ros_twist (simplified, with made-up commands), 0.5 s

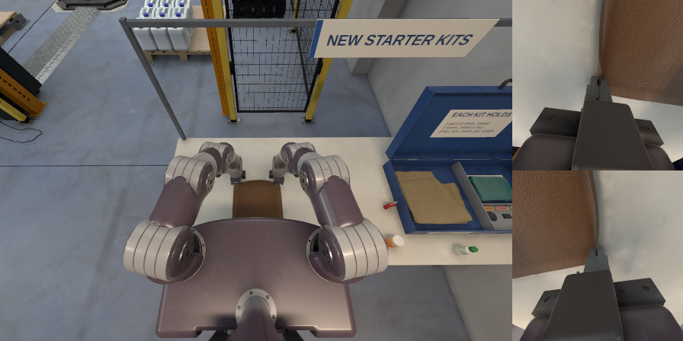R 466 -111 816, 1 0 -100, 100 0 1, 3. L 467 98 816, 3 0 -100, -100 1 -3, 5. Base. Head 0 62. Camera 7 0 1821, 47 0 -88, 0 -100 0

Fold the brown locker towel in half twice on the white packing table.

right_twist: {linear: {x: -0.003, y: 0.001, z: 0.001}, angular: {x: 0.00, y: 0.03, z: 0.00}}
right_gripper: {position: 0.000}
left_twist: {linear: {x: -0.002, y: -0.001, z: 0.001}, angular: {x: 0.00, y: 0.04, z: 0.00}}
left_gripper: {position: 0.007}
cmd_vel: {linear: {x: 0.000, y: 0.000}, angular: {z: 0.000}}
head: {pan: 0.00, tilt: 0.00}
